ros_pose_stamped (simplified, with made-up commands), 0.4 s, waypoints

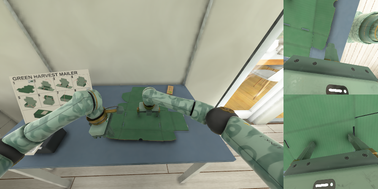R 592 -42 16, 20 0 -98, 0 -100 0, 109. L 410 141 105, 0 -18 -98, -100 0 0, 0. Base. Head 0 39. Camera 184 0 523, 78 0 -63, 0 -100 0
right_pose: {position: {x: 0.5915, y: -0.0416, z: 0.0163}, orientation: {x: 0.995, y: -0.002, z: 0.101, w: 0.000}}
right_gripper: {position: 0.1094}
left_pose: {position: {x: 0.4098, y: 0.1405, z: 0.1053}, orientation: {x: 0.704, y: -0.705, z: 0.064, w: 0.062}}
left_gripper: {position: 0.0000}
base: {forward: 0.0000, left: 0.0000, turn_left: 0.000}
head: {pan: 0.000, tilt: 0.680}

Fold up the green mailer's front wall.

right_pose: {position: {x: 0.5902, y: -0.0421, z: 0.0030}, orientation: {x: 0.995, y: 0.001, z: 0.095, w: 0.000}}
right_gripper: {position: 0.1100}
left_pose: {position: {x: 0.4234, y: 0.1215, z: 0.0910}, orientation: {x: 0.696, y: -0.712, z: 0.085, w: -0.021}}
left_gripper: {position: 0.0380}
base: {forward: 0.0002, left: -0.0004, turn_left: 0.000}
head: {pan: -0.003, tilt: 0.682}
